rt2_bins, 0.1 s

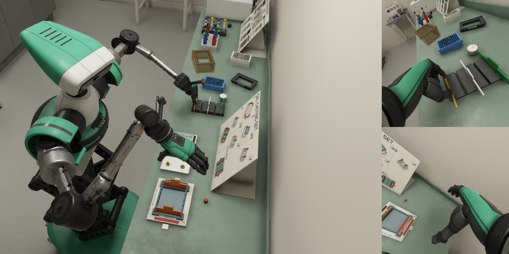R 485 -232 1202, 0 0 -100, 100 0 0, 96, tips 15 -24 116, 21 118 117, 4 119 118, -13 119 114, -28 115 94. L 440 501 856, 27 -1 -96, -1 -100 1, 21, tips 15 -21 124, 15 -71 125, 7 -43 69, -10 -41 61, -22 -40 56. Base. Camera 573 -909 2031, -7 71 -70, 98 16 6

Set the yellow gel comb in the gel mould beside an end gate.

0 128 128 128 128 128 128 0 128 128 128 128 128 128 128 128 128 128 128 128 128 128 128 128 126 135 128 128 128 240 128 128 128 128 128 128 128 128 128 128 128 128 128 128 128 128 128 128
